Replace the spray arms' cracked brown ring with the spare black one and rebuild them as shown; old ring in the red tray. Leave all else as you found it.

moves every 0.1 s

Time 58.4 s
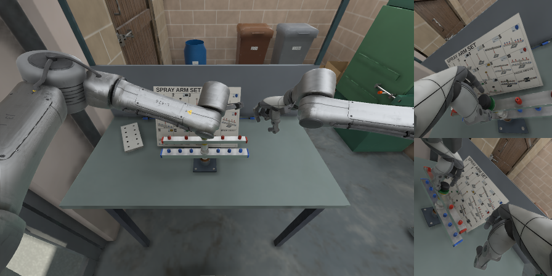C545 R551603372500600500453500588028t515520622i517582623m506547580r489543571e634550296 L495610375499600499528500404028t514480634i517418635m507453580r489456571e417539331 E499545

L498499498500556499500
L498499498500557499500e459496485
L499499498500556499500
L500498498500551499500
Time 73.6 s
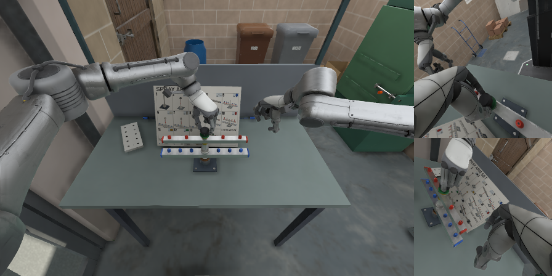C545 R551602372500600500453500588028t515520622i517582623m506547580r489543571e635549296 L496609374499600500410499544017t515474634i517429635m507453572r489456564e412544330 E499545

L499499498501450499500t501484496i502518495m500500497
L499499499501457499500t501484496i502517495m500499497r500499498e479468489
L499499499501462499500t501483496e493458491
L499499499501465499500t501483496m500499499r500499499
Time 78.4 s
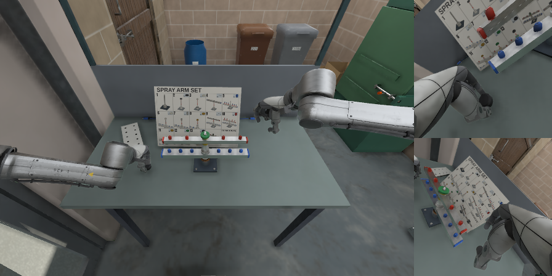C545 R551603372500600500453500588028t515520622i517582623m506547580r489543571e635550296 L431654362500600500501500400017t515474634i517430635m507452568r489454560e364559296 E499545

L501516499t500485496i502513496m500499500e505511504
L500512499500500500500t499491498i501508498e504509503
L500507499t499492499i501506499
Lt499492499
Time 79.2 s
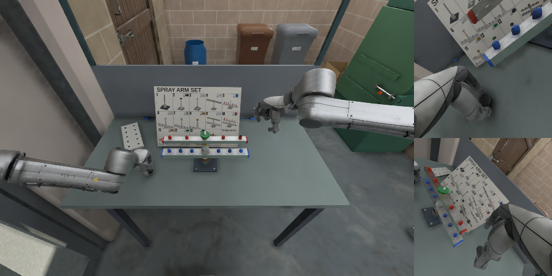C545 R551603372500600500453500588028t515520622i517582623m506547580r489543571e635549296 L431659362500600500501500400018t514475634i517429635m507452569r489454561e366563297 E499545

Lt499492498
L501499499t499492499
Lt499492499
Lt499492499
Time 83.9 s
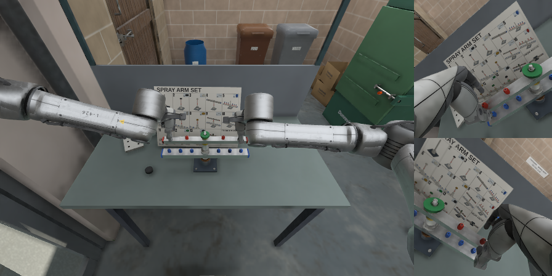C545 R529619375500600499499501600028t515520622i517582623m506547580r489543571e613570315 L463616374500600500500500400028t513481634i516418635m506453580r489456571e384536315 E499545

R500517499e498508499 L500517499
R500514498e498508499 L500513499
R500507498 L500508498
hold
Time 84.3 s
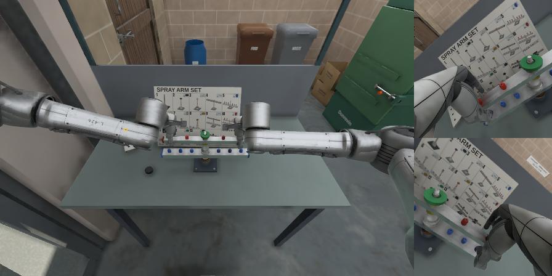C545 R529625374500600500499500600028t515520622i517582623m506547580r489543571e612573314 L463622374500600500501500400028t513481634i516418635m506453580r489456571e384541316 E499545

R500499499
Ri500498500 Lt500498500i500502500
Rt501504500i501495500 Lt501495500i501505500
Li500505500
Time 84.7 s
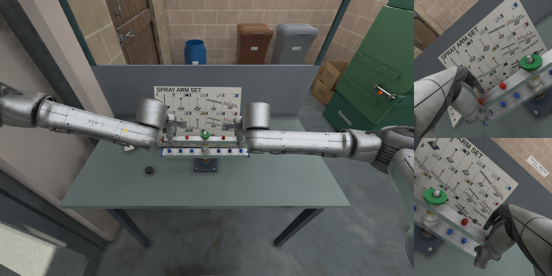C545 R529625375500600500499500600025t515522622i517578623m506547580r489543571e612573314 L463622374500600500500500400024t514478634i517421635m506453580r489456571e384541316 E499545

Rt501504500i501495500 Lt501496500i500505500
Rt500504500i500495500 Lt501497500i500505500
Rt501504500i500495500 Lt501497500i500505500
Rt500504500i500495500 Lt501496500i500505500
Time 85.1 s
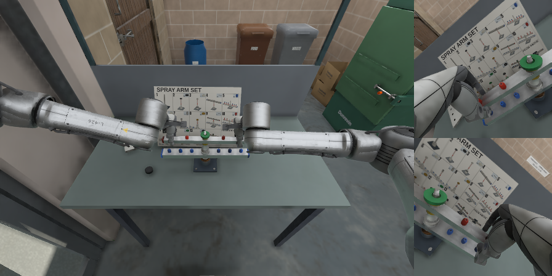C545 R529625375500600500499500600017t516527622i518573624m506547580r489543571e612573314 L463622374500600500500500400017t515473634i517427636m506453580r489456571e384541316 E499545

Rt501504500i501495500 Li500505500
Rt501504500i501495500 Lt501496500i500505500
Rt501504500i501495500 Lt501496500i500506500
Rt500502500i500498499 Lt500501500i500502499
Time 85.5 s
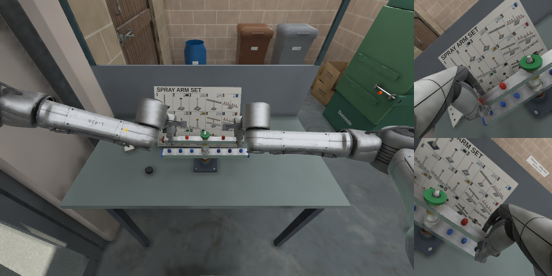C545 R529625375500600500499500600012t516530622i518569624m507547580r489543571e612573314 L463622374500600500500500400012t515471634i517431636m506453580r489456571e384541316 E499545

Rt500506498i500494497m500500498r500500498 L500499499t500495499i500507498m500500499r500500499
Rt501510497i502490495m500500496r500500497 Lt501487497i502513496m501500496r500500497
Rt501511496i502489495r500500497 Lt501482495i502516495
Rt501511497i502489496m500500497r500500497 Lt501483495m500500497r500500497
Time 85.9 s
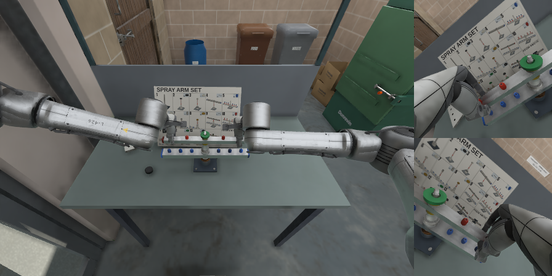C545 R529625375500600500499500600010t517531621i519568623m507547576r489543568e612573314 L463622374500600500501500400010t515470634i517433635m507453577r489456569e384541316 E499545

Rt501511497m500500497r500500497 Lt502482495i503517495m500500497r500500497
Rt501511498m500500497r500500497 Lt501483495m500500497r500500497
Rt501511497m500500497r500501497 Lt501483495m500500497r500500497
Rt501511497m500500497r500501497 Lt501483495i502517494m500500497r500499497
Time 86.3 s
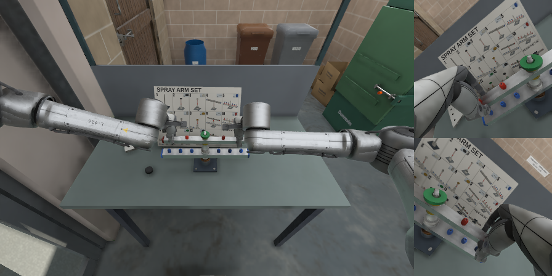C545 R529625375500600500500500600010t517531622i519568623m507547572r489544564e612573314 L462622374500600500501500400010t515469634i517433636m507453573r489456565e384541316 E499545

R500498499t501511497m500500497r500501497 L500498499t501483495m500500497r500499497
R500493499t501511497m500500497 L500492499t501483495m500500497r500499497
R500485499t501511497m500501498r500501498 L500485499t501483495m500500497
R500477498t501511497m500501498 L500477499t501483495m500499497r500499498e499484498
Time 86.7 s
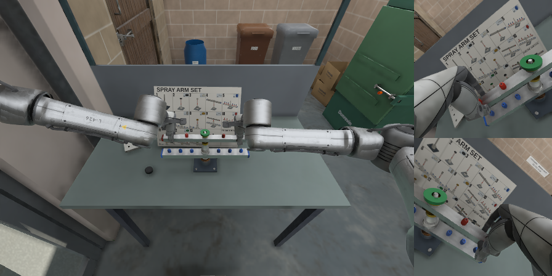C545 R529621374500600500499500600010t517531622i519568624m507548569r489545561e613571314 L463618374500600500500500400010t515470634i517433636m507453569r489455561e384539315 E499545

R500470498t501511497m500501499r500502499 L500471498t501483495e499480497
R500465497t501511497 L500464497t501482495r500499499e500476496
R500463495t501511497 L500463495t501483495e499477495
R500474486t501511497 L500475486t501482495e498485495
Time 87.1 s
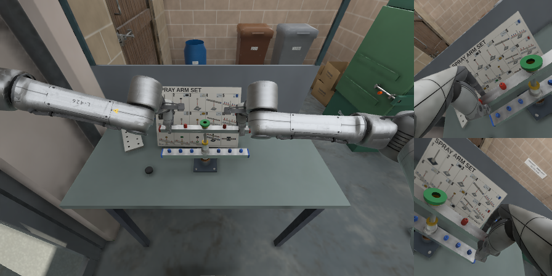C545 R529607373500600500500500600011t517532622i519568624m507548568r489547560e613564316 L462604373500600500500500400011t515470634i517433636m507452568r489454560e383529313 E499545

R500491477t501511497 L500491477t501482495e495495495
R500506474t501511497i502488495 L500506474t501482495e495504497
R500517474t501511497 L500517474t501482495e497511500
R500530473t501511497 L500530473500500500500t501482495
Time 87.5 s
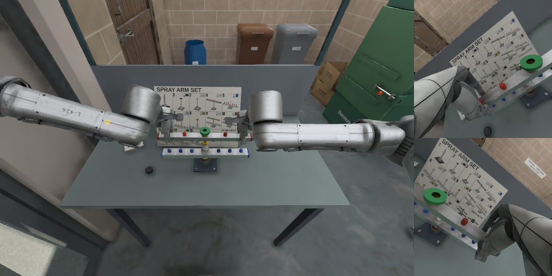C545 R529611363500600500500500600011t517532622i519568624m507548568r489547560e616565314 L463608363500600500501500400011t515470634i517433636m507452568r489454560e381530312 E499545

R500540472t501511497 L500540472t501482495
R499545470t501511497e502532488 L500545470t501482495
R499545468t501511497e502531487 L500545468t501482495
R500544465t501511497e503532484 L500544465t501482495
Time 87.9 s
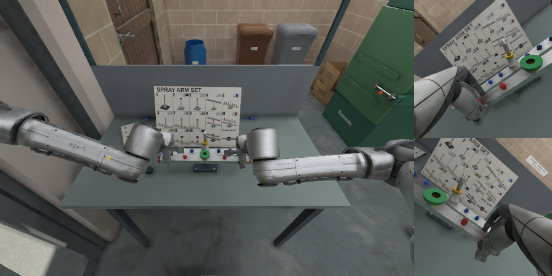C545 R529630350500600500500500600011t517531622i519568624m507548568r489547560e617578309 L463627350500600500501500400011t515470634i517433636m507452568r489454560e379544312 E499545

R500543464t501511497e501532483 L500543464t501482495
R500542464t501511497e500532482 L500542464t501482495
R500541466t501511497e500531481 L500541465t501482495
R500538473t501511497e499526483 L500538473t501482495
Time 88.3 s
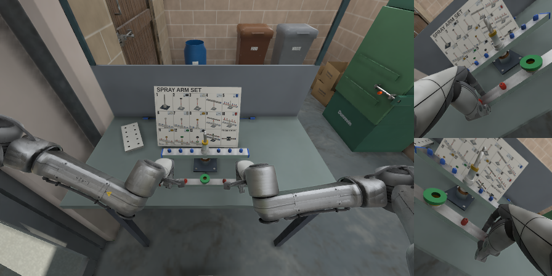C545 R529648336500600500500500600011t517531622i519568624m507548568r489547560e618592301 L463645336500600500501500400011t515470634i517433636m507452568r489454560e380561312 E499545

R500534482t501511497e498520487 L500534483t500482495
R500526491t501511497e498514491 L500526492t500482495
R500519497t501511497e498508495 L500519497t500482495
R500513499 L500513499t500482495
